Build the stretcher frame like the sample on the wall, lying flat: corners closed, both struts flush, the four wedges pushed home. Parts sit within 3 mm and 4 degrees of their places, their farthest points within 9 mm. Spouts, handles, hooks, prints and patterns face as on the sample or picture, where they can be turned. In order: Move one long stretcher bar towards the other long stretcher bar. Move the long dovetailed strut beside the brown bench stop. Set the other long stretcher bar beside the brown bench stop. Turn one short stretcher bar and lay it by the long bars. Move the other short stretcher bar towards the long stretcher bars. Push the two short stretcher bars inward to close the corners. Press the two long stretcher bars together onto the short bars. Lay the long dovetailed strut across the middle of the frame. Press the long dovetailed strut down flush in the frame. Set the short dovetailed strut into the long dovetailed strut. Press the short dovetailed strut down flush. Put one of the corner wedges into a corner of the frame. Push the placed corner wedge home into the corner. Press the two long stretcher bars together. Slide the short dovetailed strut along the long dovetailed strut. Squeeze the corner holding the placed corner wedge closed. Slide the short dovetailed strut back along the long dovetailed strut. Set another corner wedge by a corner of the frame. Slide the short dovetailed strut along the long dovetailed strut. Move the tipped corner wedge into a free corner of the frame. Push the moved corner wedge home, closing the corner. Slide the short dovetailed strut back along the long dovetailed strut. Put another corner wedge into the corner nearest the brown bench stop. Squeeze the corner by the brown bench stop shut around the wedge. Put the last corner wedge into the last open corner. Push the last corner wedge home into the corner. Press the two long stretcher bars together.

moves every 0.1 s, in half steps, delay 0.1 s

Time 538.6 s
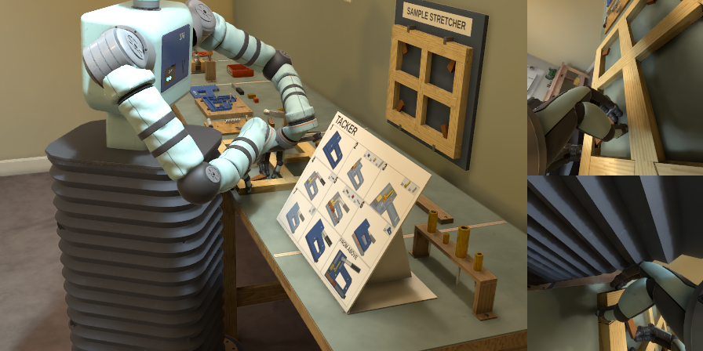C522 R483672648522595523418505557042t515513605i518565605m505568605e465632561 L503672672488599488572500431013t513474604i518448605m505448605e508606725

R505498505t499519496i500489498m498493499 L491498491
R509498509t498514497i500494499m498493499 L488498488m498501500
Rt497507498i500501500m498493499 L484496486
Rt496501500i500503501m497494500 L484496486
Rt496497500i499504501m497494500 L486498486
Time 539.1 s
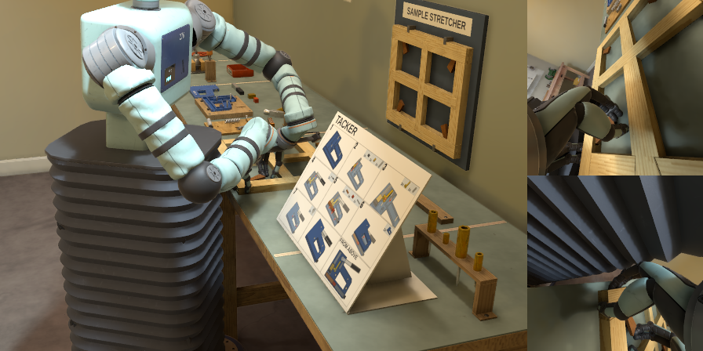C522 R484672648521595524418504557033t517519604i518558604m506572605e465631561 L503672671488599488572500431014t513474604i518448605m505447605e508606724

hold
Lm497502500
Rt496504500i500499500m496492500
Rt496509499i500496499m496490499
R509498507t497515498i499492499m496488499 L484496486
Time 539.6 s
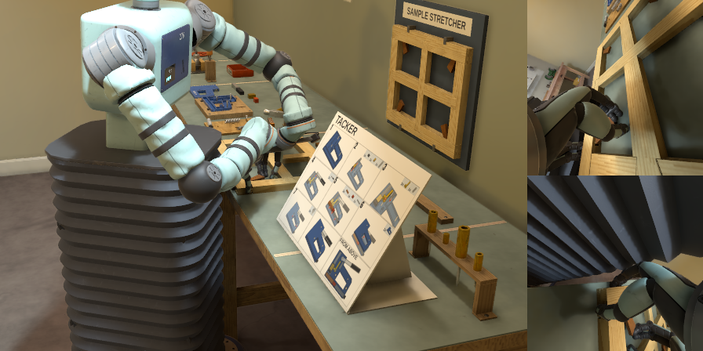C522 R484672648521595524418504557041t517515604i518562605m508574605e466631561 L502672671488599488572500430013t513474604i518448605m504448605e508606724

R513498510t497517497i499491498m496487499 L479496481m497501500
L477498478
Rt496514497i499491498 L477498480
R509500509t496512498i499492499m495487499 Lm496500501
Rt496511498i499493499 Lm496499501
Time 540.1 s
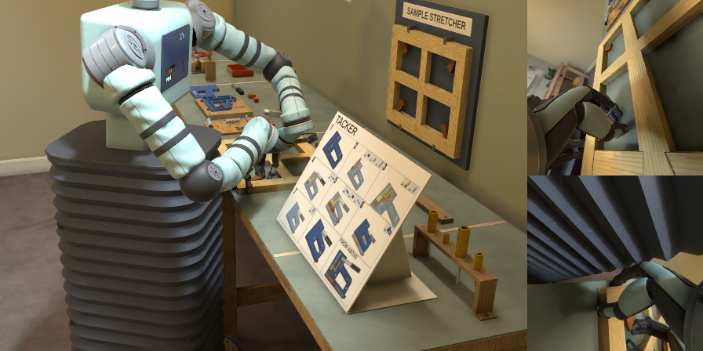C522 R484672648521595524417504556039t518517605i519562605m508575606e466631562 L500672669489599488572500430012t513474604i518448605m504450604e508607723

Rt495510498m495488499
Ri499494499 Lm497498501
Rt495509498 L488496488m497497501
R511500510 L484496487
R512500512 L482496485m497497501
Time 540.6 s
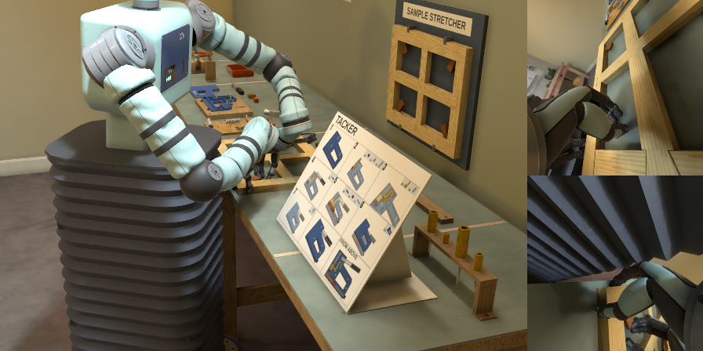C522 R484672648521595524417504556040t518516605i519562605m508575606e466631562 L500672669489599488572500430012t513474604i518448605m503450605e508607723

R512500512t496512498i499493499 L482498485m497496501
Rt496513497i499492498m495487498 L482498485m497496502
Rt496514497i498491498 L482496485
L482496485
Rt496516497i498490498m495486499 Lm497495502
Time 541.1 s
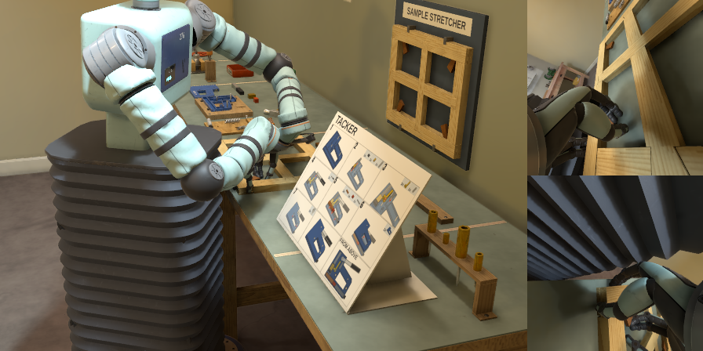C522 R485672649520595524417504556039t519517604i519562605m509575605e467631562 L499672668489599488572500430013t513474604i518448605m504449605e508607722

Rt496517496i498489498m495485499
R509498507t497513497i498491498m498489499 L484498487
R502498502t499504500i499497500m498496500 L489498492m496494502
R495498495t500499500i499500500m499500500 L498498500
R489498490t500498500i500501500m500501500 L505496507
R486498488t500497500i500502500m500502500 L510496512m497495502
R489498490t499493500i500506500m500504500 L512496512m500499501
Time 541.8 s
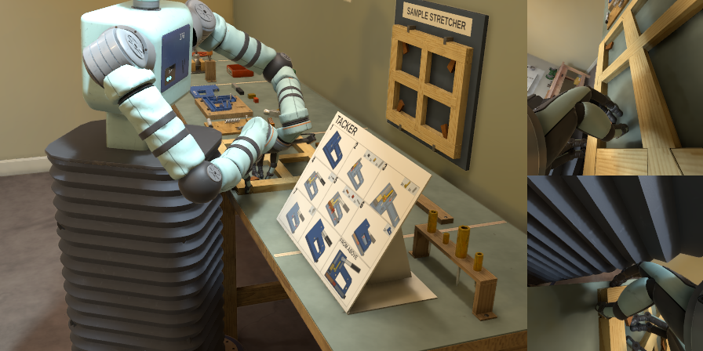C522 R484672648522595524418505557040t519517604i519563605m508576606e465631561 L499672669488598487572500431015t513474604i518448605m501445606e508607723

Rt496492500i500507500m497503500 L511496510m502503499
R498498498t495493500i499506500m496501500 L507498507m503504498
R498496498m496498500 L502496502
R498484500t497498500m498496500e500500500 L498484500m502502499
R498472500t498499500m499496500 L498470500m501501500
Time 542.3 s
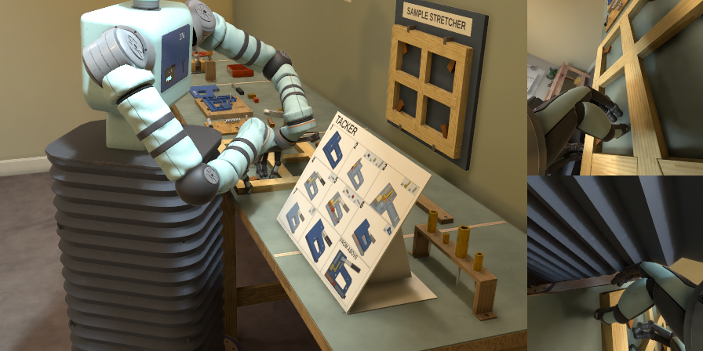C522 R483672646522595524419505558054t515508604i518571605m505579606e464632559 L502672671487598487572500431014t513474604i518448605m502447605e508606725

R498460500m499495500 L498460500
R498454498 L498454498
R496458499 L498458498
R498470500 L498470500
R498482498 L496482499
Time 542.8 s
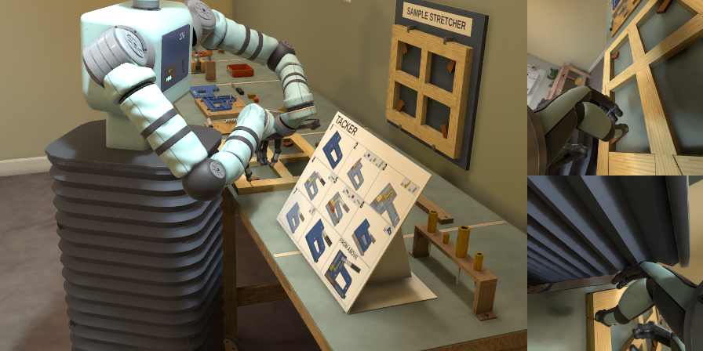C522 R483662647523595523419505558052t513507604i518571605m503573606e468628558 L502662671488598487572500431014t513474604i518448605m503448605e511599726

hold
R498498500
hold
hold
hold
R496498501497506504500t500502500i500498500m500499500 L504498501500494500500
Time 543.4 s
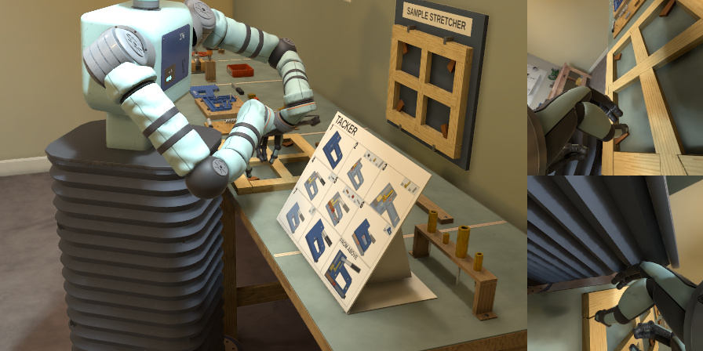C522 R483660647522595523419505558052t513507604i518571605m503572606e469628558 L502660671488598487572500431014t513474604i518448605m503448605e512597726

R493498505493512507500t500509500i500494500m500497500 L510498501500486500500t500499500i500501500
R491496507488518510500t500505500i500495500m500495500 L516498502500476500500t500496499m500502499
R488496510486522512500t500504500i500495500m500495500 L520496501500468500500t500499500m500501500e487504516
R486498512486524516500t500503500i500495500m500495500 L522496503498466500500t500497500i500501500m500501500
R484498510485526518500t500504500i500495500m500494500e506502517 L522498503498464500500t501492498i500505499m500502500
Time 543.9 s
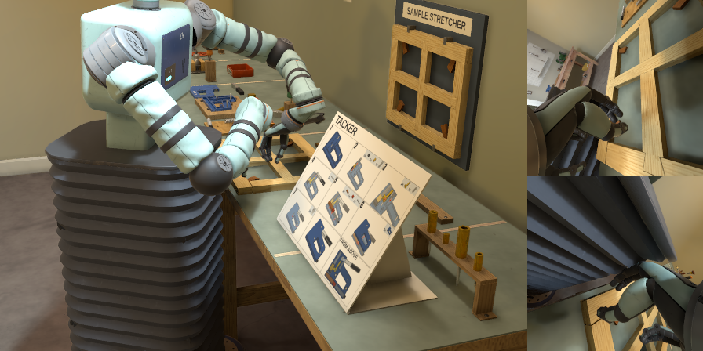C522 R481660648516598511428504569041t513513604i518565605m503567606e471627560 L506660672490598485585501447011t513472604i518448605m503449605e510598729

R486498510487528518500i500495500m500494500 L522498503500464500500t500499500i500501500m500501500
R488498510487528518500t500506500i500495500m500494500 L524498502500464500500t500502501
R486498510489526519500t500504500i500495500m500494500 L524498502498464500500i500498501
R486498510491526521500t500506500i500495500m500494500 L522498503498464500500
R486498510491528521500t499507500i500495500m500494500 L524496504498464500500
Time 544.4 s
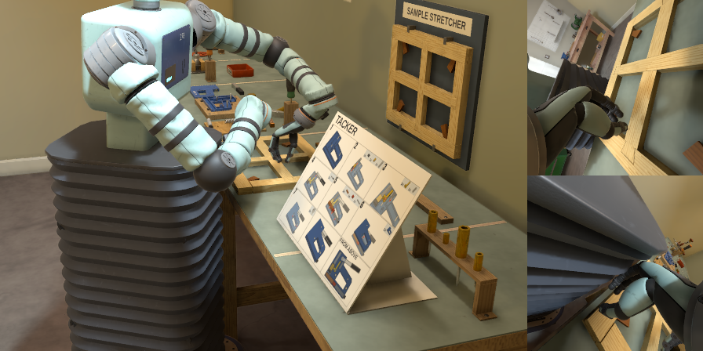C522 R477661651499600497448502585026t513519605i518558605m504558606e473626564 L514660672496598481598501480009t513471605i518449605m503450605e507597734

R487498508491526521500t499504500i500495500m500494500 L524496502498464500500i500501500
R489498508493524519500t500504500i500495500m500494500 L522498501500464498500
R489498506495524518500t500505500i500495500m500494500 L522498501500464498500
R491500505496518516500i500494500m500494500 L522496501498464500500t500499500
R493500503499512510500t500505500i500494500m500494500 L522496501498464500500
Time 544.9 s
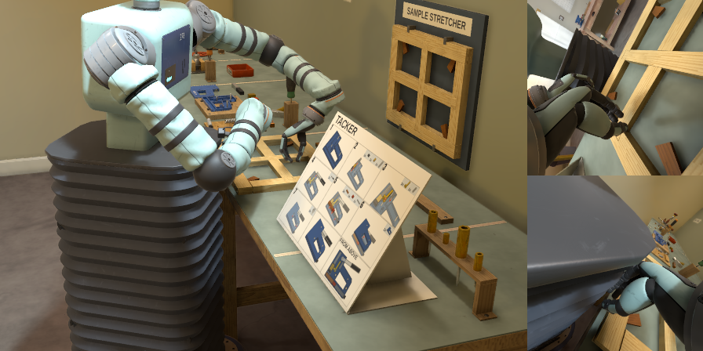C522 R474661653479597493470500595010t513527605i518550606m504549606e473627566 L521660673503598480599500515009t513472605i518450605m503450605e503597738

R496498501499506504500t500505500i500494500m500494500 L522498503498464500500i500501500m500501500
Rt500505500i500494500 L524498504498464498500t500499500m500499500
Rt500505499m500497499 L524496502498466498500m500501500
Rt500505499 L522496501498466500500m500499500
Rt501509497i499493497m500496498 L522498501500464500500m500501500
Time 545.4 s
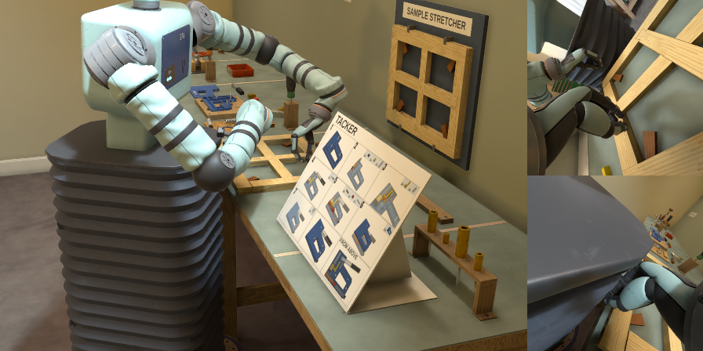C522 R473661654475597493473500596000t513533605i518543606m504543606e472627566 L527660674509598481590500544007t513470605i518451605m503450605e500597742

Rt501511496i499492497m500496498 L522498501500464498500i500501500m500502500
Rt501504499i499498499m500499500 L522496501498464498500
L522496501498464498500t500499500
Rt501503499i500499500 L524496502498464498500
L522498501500464498500t500498499
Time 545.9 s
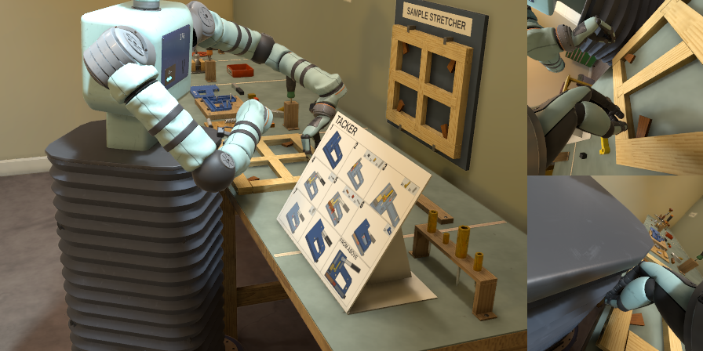C522 R473661654475597493473500596000t512534604i517540605m503541605e472627566 L535660675516597484569500572006t513470605i518452605m503452605e496597745

L522498501500464498500t499499500
L522496499498464498500
Ri500499499m500499499 L522496499498464498500i500501500m500501500
L522496501500464498500m500499500
L524496502500464498500m500501500
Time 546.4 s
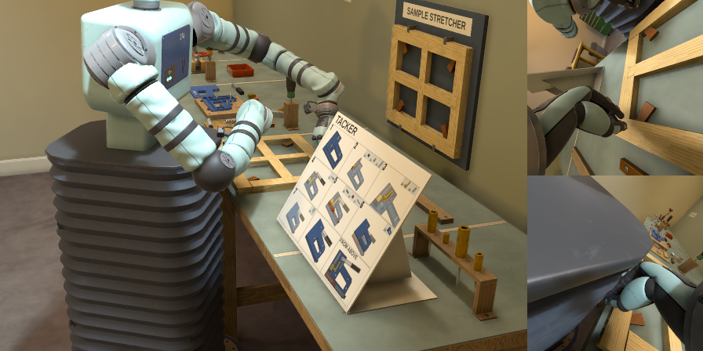C522 R473661654475597493473500596000t512534604i518541605m503541605e472627566 L542661675521597490541500591004t512469605i518452605m503452605e494597747

L524498502498464498500t500496500i500503500m500502500
L522498501498464498500t500494500i500505500m500504500
L522496499500464498500i500505500m500505500
Rt501503499 L522496499500464498500t500497499i500502499m500501500
L522496499500464498500t501492497i499506498m500502499
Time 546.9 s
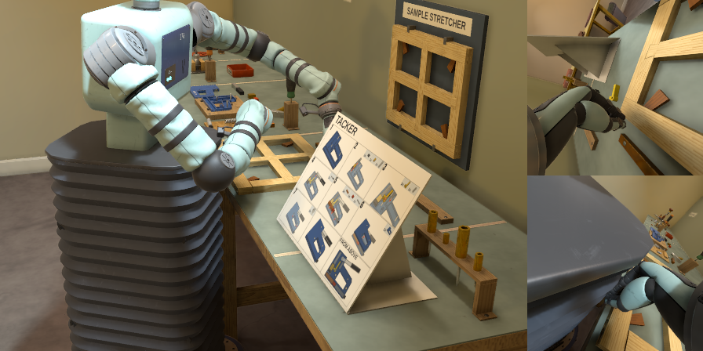C522 R473661654475597493473500596000t512534604i518540605m503541605e472627566 L550661676525597499503500600000t512465605i518456606m503456605e493596748

L522496501500466498500t501490496i499508497m500503499
L520496501500468498500t501494498i500504499m500502500
Ri500501500 L516496498500476498500t502495499i500502499m500501500
L510496498500484498500t502496499
L504496499500492500500t501496499i500501500
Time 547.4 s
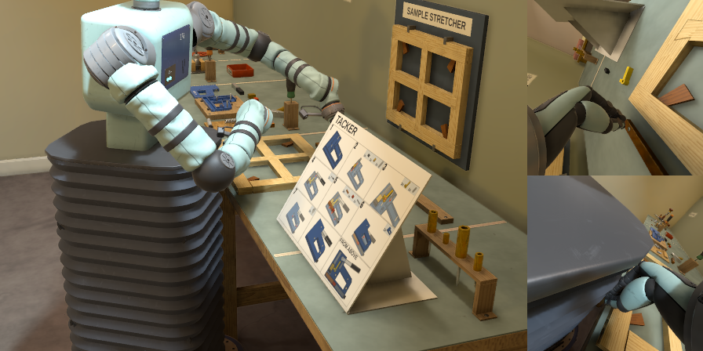C522 R473661654475597493473500596000t512533604i518540605m503541605e472627566 L556661677525597506475500597000t511465605i518459605m503457605e493596748

Lt501497499
hold
Rt500503498
Lt501496499
hold
hold
Rt501503499
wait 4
R496514499 L496514501
R496532501e477518507 L496532501500498498500
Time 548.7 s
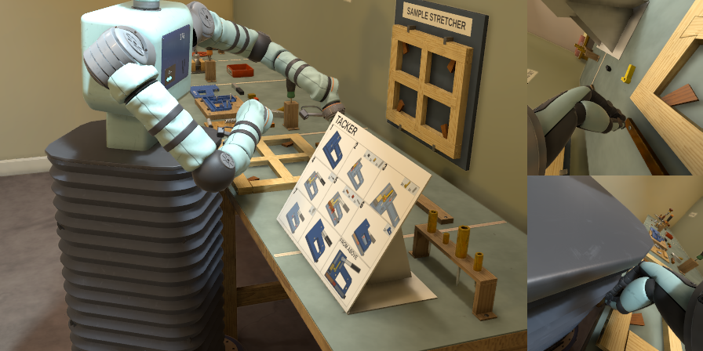C522 R473661654475597493473500596000t511533603i518540605m503540604e472627566 L556661677525597507473500596000t511465605i518458605m503457605e494596748

R496538501 L496536501t501497499
R496536499500502500500 L494534499
R502528498 L494530499
R508520501 L490522497
R512510504 L487510494t501496499
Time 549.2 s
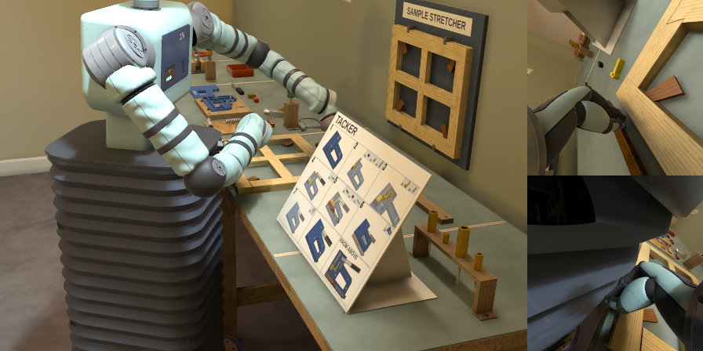C522 R473670654475596493474500597000t511533603i518540605m503540604e467631567 L555670677525597507473500596000t511465605i518458605m503457605e492602746

R514500504 L483500493
R516496502 L481496495
R516498502 L481498493
R514498502 L481502493
Lt501497499i501501500
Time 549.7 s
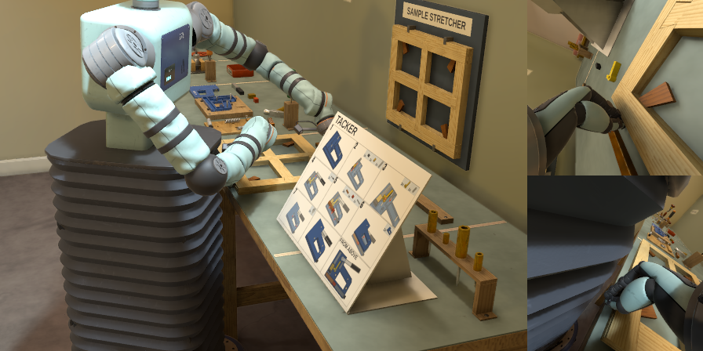C522 R476672655475596493473500596000t511533603i518540605m504540604e468631570 L553671677526596507472501596000t511465605i517458605m503457605e491603746

hold
L484504496502502502500
Ri501501500
Lt501496499
hold
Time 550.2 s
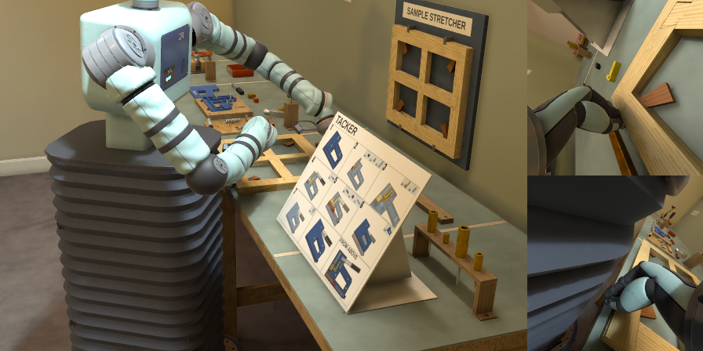C522 R476672656475597493472500596000t512533603i519539605m504541605e468631570 L553671677526596508472500596000t511465605i518458605m503457605e491603746

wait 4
Li501500500
hold
hold
R503498496 L494504497t501496498i501501500
R493496495 L504500501
R486488496 L510492503
R486476496 L514482504
R490458497 L510462503
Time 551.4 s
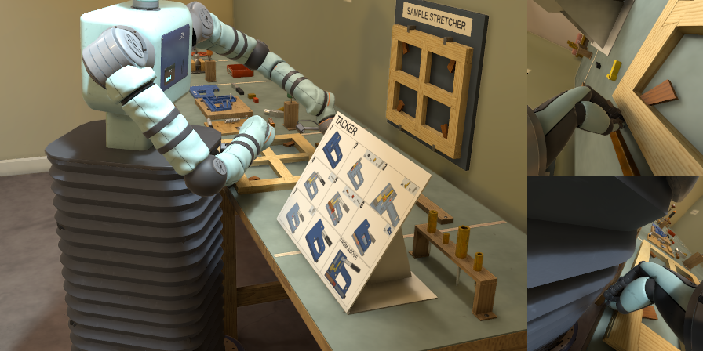C522 R475672655475597493473500596000t512533603i519539605m503541605e468631569 L554671677525597507473500596000t511465604i519458606m503457605e492602746

R494446499 L502446500t501496499
R496448499 L496446497
R498458498i500501500e514488500 L496456497
R498476498 L496474499
hold
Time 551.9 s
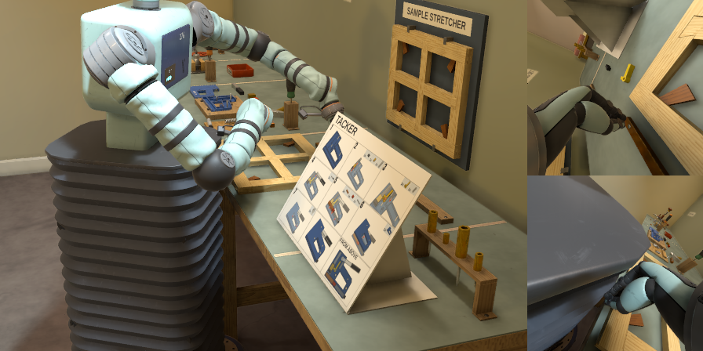C522 R473659655475597493474500597000t512533603i519539605m503541604e473627567 L556660678525596508473500596000t512464604i519458606m503457605e493595748

L498496498
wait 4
L498496500
Li499502499
hold
hold
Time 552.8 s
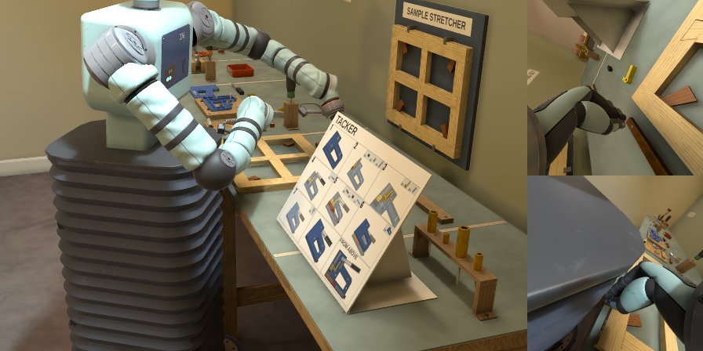C522 R473659655475597493474500597000t512533603i518539605m503541604e473627567 L556659678525597507473500596000t512464604i519458606m503457605e493595749

hold
hold
hold
hold
Li500499500
Lt501496499
hold
hold
Li501499500
Lt501497499
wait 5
Ri500501500
hold
R496496497 L498496500
R494484487503500496500t500501500i501504501m500502501 L500484512499500504500t501500499i500496501m500498500
R490470470503500490500t501500500i500506501m500504500 L504470527497500510500t501501499i501496501m500499500
R485454451504500484500t500493501i501514502m500511501 L512452544496500516500t500508500i501488502m500493500
R481440437505500479500t500497501i501508501m500504501 L515438561495500519500t500503500i501494500m500498500
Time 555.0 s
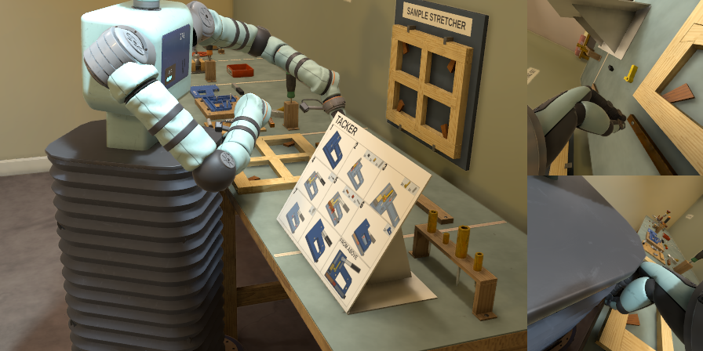C522 R473656652478597494474500597000t511532604i518541605m503542605e473626563 L556656681522597506473500596000t511466604i519459605m503456605e493591750

R480434430505498479500t500494501i500512501m500507501 L516432567493500523500t501507500i500490500m500494500
R480436432505498481500t501500500i500506500m500501500e495476435 L515434565493500523500t501501500i499497499m500498500
R484448447504500484500t501495500i499509500m500506500 L511448550495500518500t501506500i499492499m500493500
R487464464504500488500t501491500i500510499m500510500 L507462533496500512500t500510500i499489500m500489500
R493482479t500485500i500514499m500515500 L504480517t500515500i500485500m500485500
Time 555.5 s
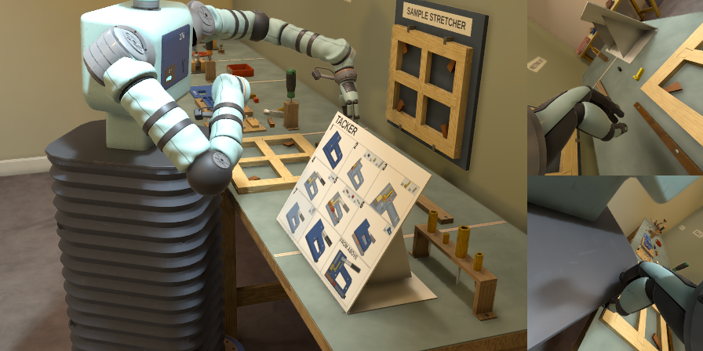C522 R469641637496600499474500597011t512528605i519551607m503550606e472620546 L560641696504600501473500596009t512472604i519450606m503451605e493581753

Rt500483500i500515499m500517500 L499492504t500517500i500483500m500483500
Rt500482499i499517499m500518499 Lt501518500i500483499m500482500
R498496500t500482500i499517500m500518500 Lt501518500i499482499m500482500
Rt500482499i499515500m500518500 Lt501518499i499485500m500482500
Rt500486499i500511499m500514500 Lt500514499i500489500m500486500
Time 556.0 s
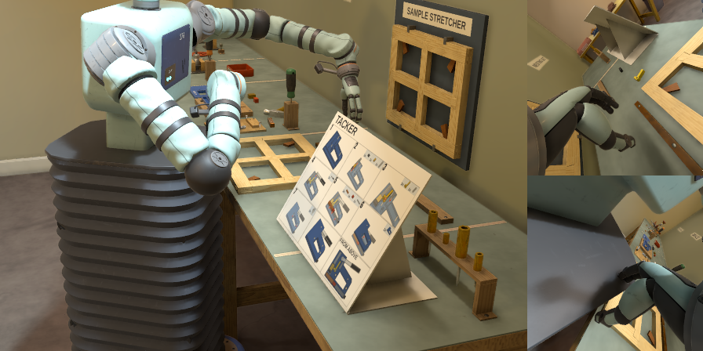C522 R468638633500600500474500596054t512506605i518573606m503573605e472619543 L561638699501600500473500596054t512494604i518427605m503427605e493580753

Ri500507498 Li500493499
Li500496499
Ri500504499
hold
hold
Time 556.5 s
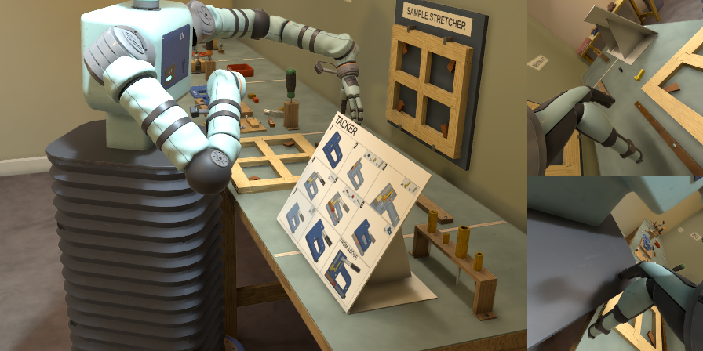C522 R468638633499600500474500596081t512490603i517586605m503589606e472619543 L561638699501600500473500596081t512510603i518411604m503411605e493580753

hold
hold
hold
hold
hold
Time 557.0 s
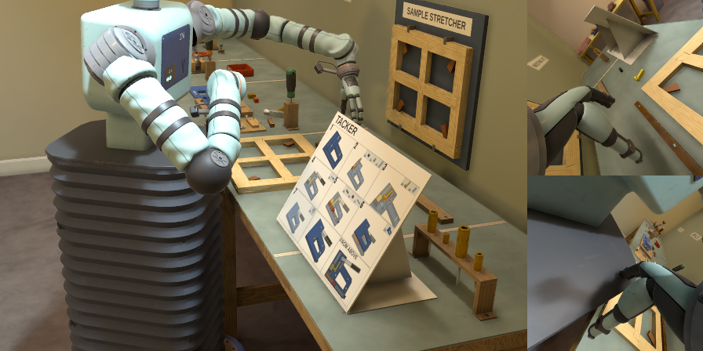C522 R468638633499600500474500596081t512490603i518589604m503589606e472619543 L561638699501600500473500596081t512510603i518411604m503411605e493580753

hold
hold
hold
hold
hold
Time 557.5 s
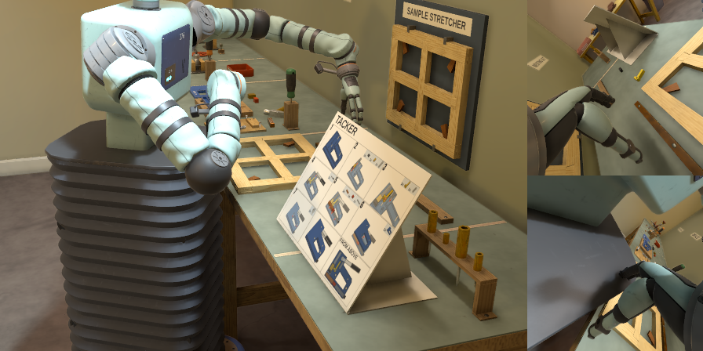C522 R468638633499600500474500596081t512490603i518589604m503589606e472619543 L561638699501600500473500596081t512510603i518411604m503411605e493580753

done
